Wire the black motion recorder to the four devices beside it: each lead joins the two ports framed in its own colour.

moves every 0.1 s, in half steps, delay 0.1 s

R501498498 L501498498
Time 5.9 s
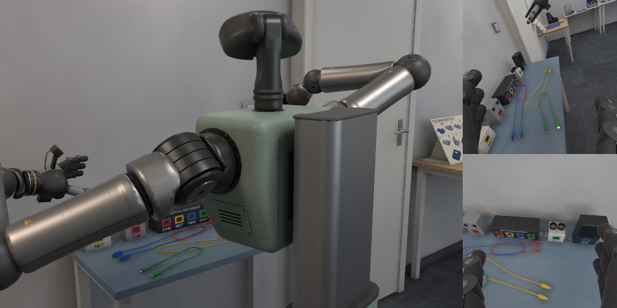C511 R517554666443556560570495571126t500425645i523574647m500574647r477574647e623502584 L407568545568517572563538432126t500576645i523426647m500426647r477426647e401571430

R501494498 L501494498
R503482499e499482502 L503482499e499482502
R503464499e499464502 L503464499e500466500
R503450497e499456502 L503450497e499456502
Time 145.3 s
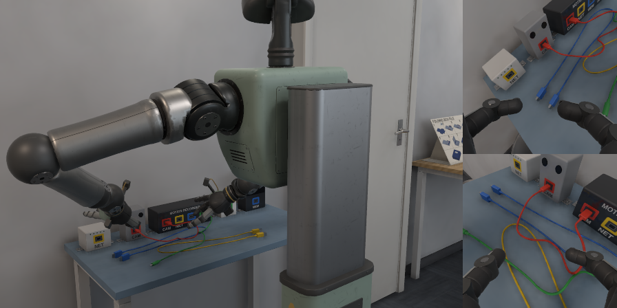C511 R462628644418557509503489599064t500452645i523603629m500533634r477600631e595571651 L409615600489557581592537486036t500528629i523400631m500474630r477397629e403538475

R478508468502472500500t500509491m500490496
R478508468502472498500t500509489m500490499
R478508466500474498500t500509488m500495500
R478508466500474498500t500510491m500495500e463496513
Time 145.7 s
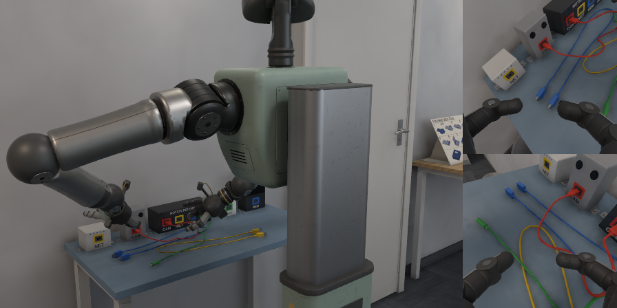C511 R456631637419558493483488598040t500464634i523603629m500523631r477600631e589571653 L409615600489557581592537486036t500528629i523400631m500474630r477397629e403538475

R480510468502474498500t500509495m500496500e459494513
R478508468502474498500t500507499m500497500
R478508468502474498500t500506501
R478508468502472498500t500507501
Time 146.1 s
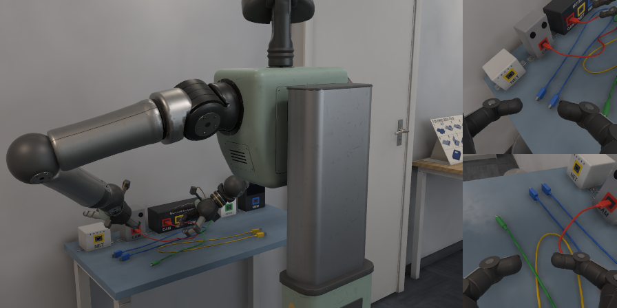C511 R451633630422559478464487592028t500473629i523603629m500519630r477600631e580571655 L409615600489557581592537486036t500528629i523400631m500474630r477397629e403538475

R480510468502472498500t500505500
R478508468502474498500t500504500
R478508468502474498500t500501499i500499501m500495498r500502499
R478508468502474498500t500500499i500501500m500499500r500502498
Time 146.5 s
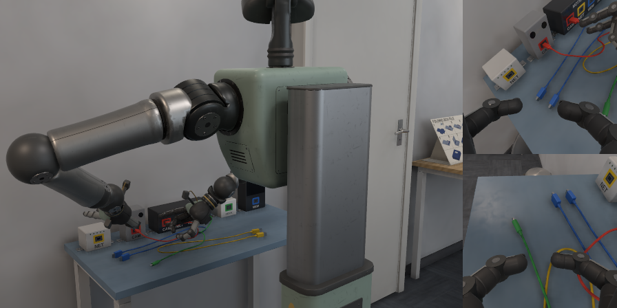C511 R446635622429560464445486583023t500478629i523602629m500518630r477601631e570570656 L409615600489557581592537486036t500528629i523400631m500474630r477397629e403538475

R478510468502474498500t500501499i500500501m500498499
R478510466502474498500t500501500m500502501
R478508468502474500500
R478508468502472498500i500501499e434482497
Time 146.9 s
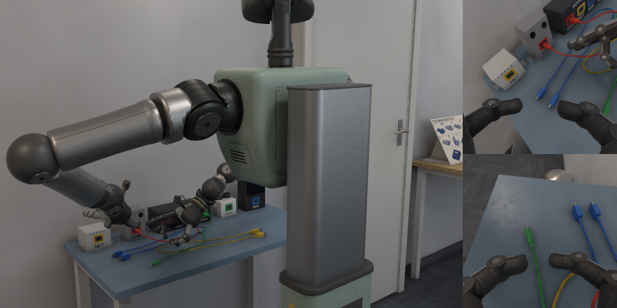C511 R441638615438562451430485570022t500478629i523602630m500518630r477602629e558569655 L409615600489557581592537486036t500528629i523400631m500474630r477397629e403538475

R478508470502474498500e430480495
R480510470502476498500
R486520477502482498500
R493528485502490500500
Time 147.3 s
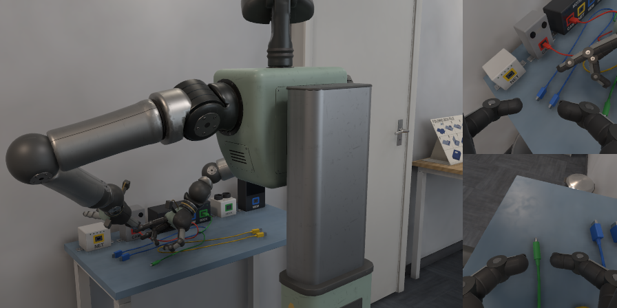C511 R436641609448563442419485557022t500479629i523603629m500518630r477602629e544566653 L409615600489557581592537486036t500528629i523400631m500474630r477397629e403538475

R500528494
R502520498500498500500
R502512500
hold
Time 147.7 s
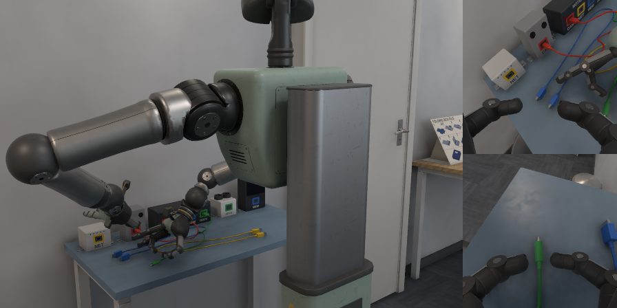C511 R436646608450563441418485555022t500479629i523603629m500518630r477602629e542568650 L409615600489557581592537486036t500528629i523400631m500474630r477397629e403538475

hold
hold
R500506496500502500500
R496516494
R493520491
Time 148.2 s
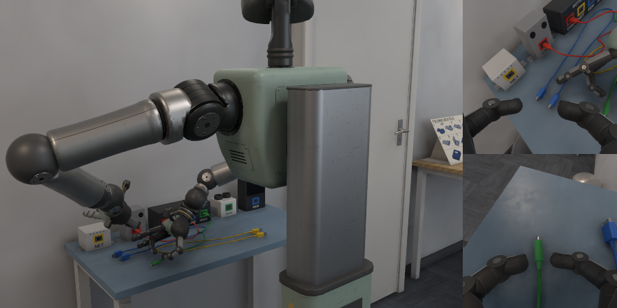C511 R436647608449563441418485555022t500479629i523603629m500518630r477602629e541569649 L409615600489557581592537486036t500528629i523400631m500474630r477397629e403538475

R492518493502502500500
R496514494
R500508494
R502504498
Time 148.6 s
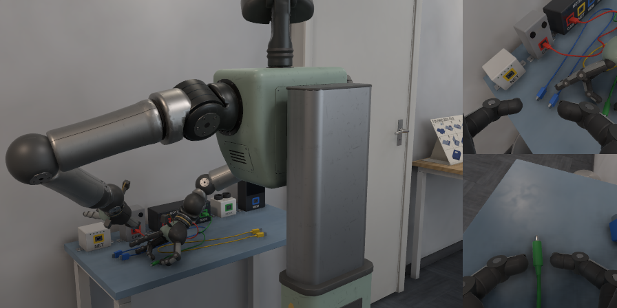C511 R434651606449564442418485556022t500479628i523603629m500518630r477603629e539570647 L409615600489557581592537486036t500528629i523400631m500474630r477397629e403538475

Rt500500501
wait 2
R502502500t500503501m500497500
Rt500505501m500495500
hold
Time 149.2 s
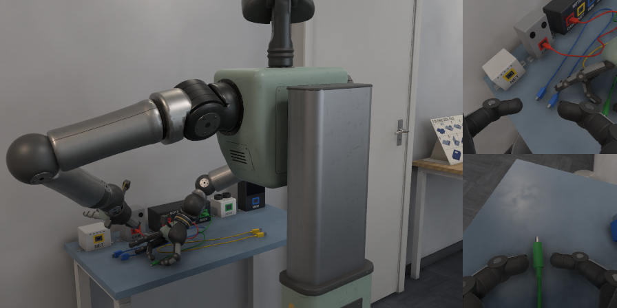C511 R434651606449564442418485556019t500480628i523603629m500517631r477603629e539570647 L409615600489557581592537486036t500528629i523400631m500474630r477397629e403538475

Rt500504500m500495500
Rt500503500m500495500
R504500500t500503500m500495500
Rt500503500m500495500
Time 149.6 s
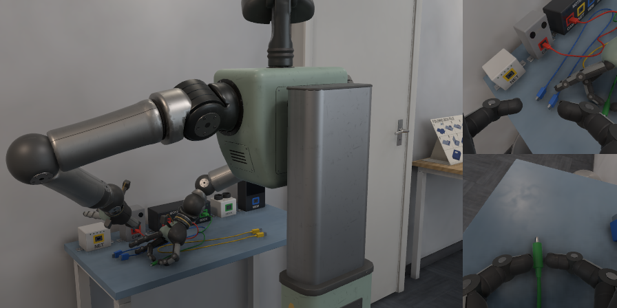C511 R434651606449564443418485556009t500484629i523603629m500511631r477603628e539570647 L409615600489557581592537486036t500528629i523400631m500474630r477397629e403538475

Rt500504500m500495500
Rt500499500m500499500
Rt500509495i500497502m500486491r500497503
Rt500517488i500494505m500473478r500494505
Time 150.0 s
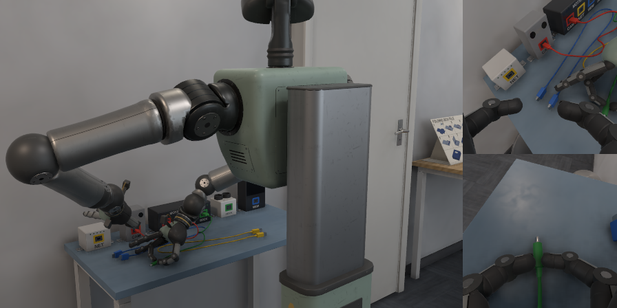C511 R434651606449564443418485556005t500486629i523602629m500509631r477603629e539570647 L409615600489557581592537486036t500528629i523400631m500474630r477397629e403538475

Rt500523482i500494505m500467467
R502490498i500494505m500466467r500494505
R504480498498500500500t500524481i500494505r500494505
R506462502498502500500i500493505m500465466r500494505
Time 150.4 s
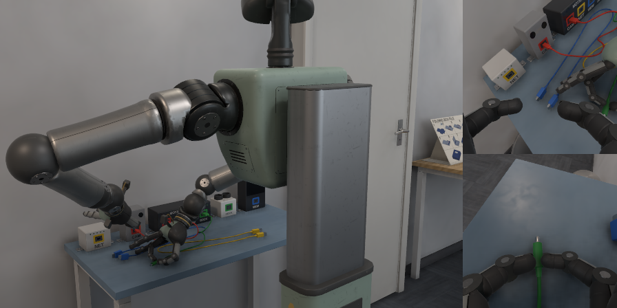C511 R434650606449564443419485556004t500487629i523596635m500509631r477599632e540570648 L409615600489557581592537486036t500528629i523400631m500474630r477397629e403538475

R509448511500506500500t500522483i500493504m500468471r500494505
R524450532502516500500t500519486i500493504m500471476r500493505e552486532
R542460553506528500500t500516488i500493504m500475481r500493505e582492536
R555474572506538500500t500515490i500493504m500478484r500493504e602498530
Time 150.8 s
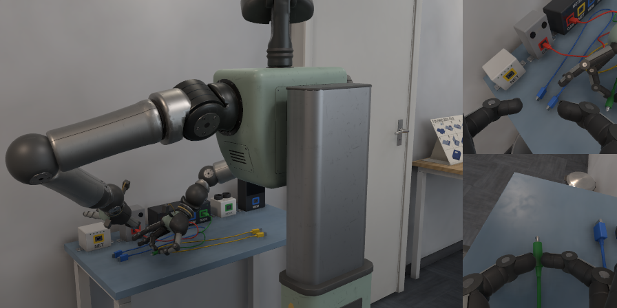C511 R437641611444565448424484563004t500487630i523587640m500508632r477592638e551567654 L409615600489557582592537486036t500528629i523400631m500474630r477397629e403538475

R560484581508544503500t500513491i500493504m500480485r500493504e609502520
R560490583508546503500t500515490i500493503m500478483
R560492583508546501500m500478484r500495503
R560492585508546501500t500513491m500480485r500496502
